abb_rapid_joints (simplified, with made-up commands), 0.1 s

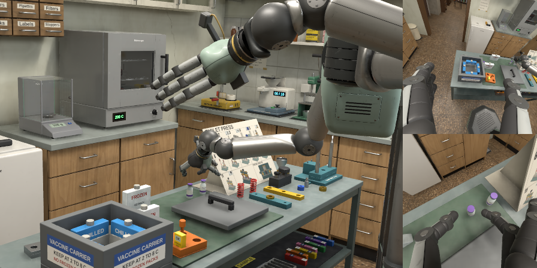R joints 12 23 -13 78 37 -62 120, 607 -509 124, 40 -58 -71, -81 -59 3, 44, tips 0 -32 145, 23 102 129, 0 30 147, -23 102 129. L joints 91 130 -67 142 -43 28 -166, 381 380 567, 73 -45 -52, -44 -89 14, 126, tips 0 76 145, 23 -74 147, 0 -74 147, -23 -74 147. Torso joints 918. Base. Camera 113 1327 678, 24 -95 -20, -97 -25 5
T_ROB_R: MoveAbsJ [11.9,23.0,-13.4,78.4,36.8,-62.5,120.4], v10, fine, tool0;
T_ROB_R: g_MoveTo 44.0;
T_ROB_R: Set_thumb [0.0,-31.9,145.0];
T_ROB_R: Set_index [23.0,102.4,129.2];
T_ROB_R: Set_middle [0.0,29.8,147.0];
T_ROB_R: Set_ring [-23.0,102.4,129.2];
T_ROB_L: MoveAbsJ [91.3,129.5,-67.4,141.7,-42.6,27.5,-165.7], v10, fine, tool0;
T_ROB_L: g_MoveTo 126.1;
T_ROB_L: Set_thumb [0.0,75.7,144.9];
T_ROB_L: Set_index [23.0,-74.1,146.5];
T_ROB_L: Set_middle [0.0,-74.1,146.5];
T_ROB_L: Set_ring [-23.0,-74.1,146.5];
Set_torso [918.4];
Set_base [0.0,0.0,0.0];

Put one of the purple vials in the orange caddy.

T_ROB_R: MoveAbsJ [15.0,21.4,-11.1,70.5,33.1,-57.7,122.9], v400, fine, tool0;
T_ROB_R: g_MoveTo 43.9;
T_ROB_R: Set_thumb [0.0,-31.2,145.4];
T_ROB_R: Set_index [23.0,101.7,130.0];
T_ROB_R: Set_middle [0.0,29.3,146.6];
T_ROB_R: Set_ring [-23.0,101.7,130.0];
T_ROB_L: MoveAbsJ [91.4,129.6,-67.5,141.7,-42.6,27.6,-165.8], v10, fine, tool0;
Set_base [-0.1,-0.1,0.0];
